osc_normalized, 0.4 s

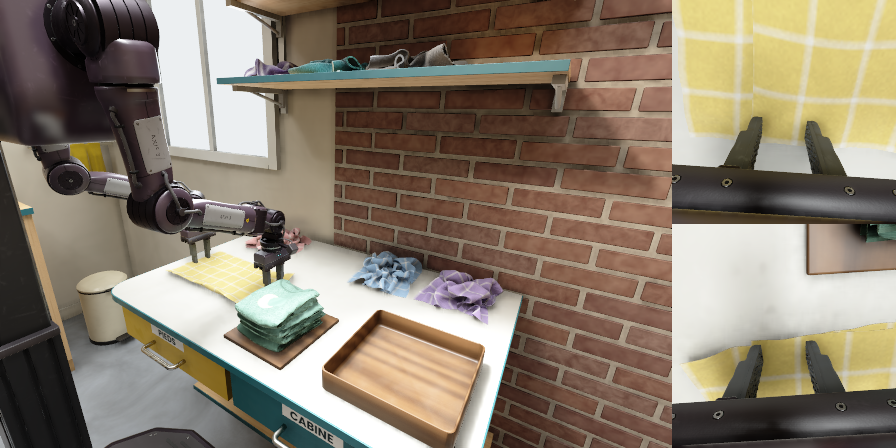R 444 -169 14, 0 0 -100, -100 0 0, 42. L 446 191 14, 0 0 -100, -100 0 0, 42. Base. Camera -233 -840 530, 79 52 -32, 55 -83 1

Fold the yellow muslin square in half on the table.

[0.000, 0.000, 0.000, 0.002, -0.005, 0.000, 0.31, -0.003, 0.001, -0.008, -0.004, 0.003, -0.001, 0.33, 0.000, 0.000, 0.000]
